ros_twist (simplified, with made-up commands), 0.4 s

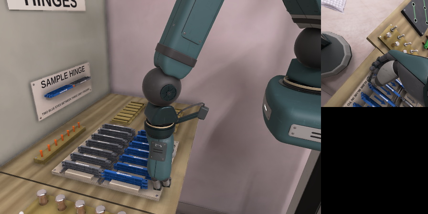R 351 246 47, 8 -60 -80, -10 79 -60, 17, tips 15 31 124, 24 63 125, 7 63 125. Base. Camera 215 647 414, 34 -85 -41, -92 -39 4

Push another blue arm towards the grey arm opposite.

twist: {linear: {x: 0.037, y: -0.009, z: -0.001}, angular: {x: 0.00, y: 0.00, z: 0.00}}
gripper: {position: 0.017}
thumb: {thumb_x: 0.000, thumb_y: 0.000, thumb_z: 0.000}
index: {index_x: 0.000, index_y: 0.000, index_z: 0.000}
middle: {middle_x: 0.000, middle_y: 0.000, middle_z: 0.000}
cmd_vel: {linear: {x: 0.000, y: 0.000}, angular: {z: 0.000}}
